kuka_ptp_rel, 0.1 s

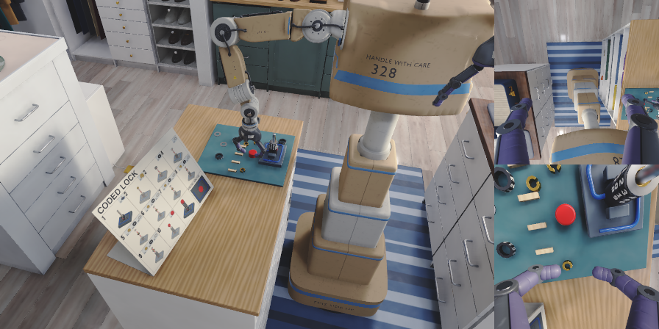R joints 27 88 -95 114 -24 -24 24, 102 -481 82, 0 0 -100, 24 97 0, 40, tips 0 -28 130, 0 28 131. L joints 155 -14 -146 65 -43 85 -97, 397 82 616, 1 0 -100, 0 -100 0, 126, tips 0 75 146, 0 -74 147. Torso joints 737. Base. Camera 1119 -257 1062, -69 -16 -70, -22 98 -1

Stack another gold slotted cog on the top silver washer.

R: PTP_REL {A1 -0.15, A2 -2.61, A3 0.34, A4 -4.74, A5 0.15, A6 1.93, A7 0.44}
L: PTP_REL {A1 0.05, A2 0.06, A3 0.05, A4 0.10, A5 -0.04, A6 -0.05, A7 -0.02}
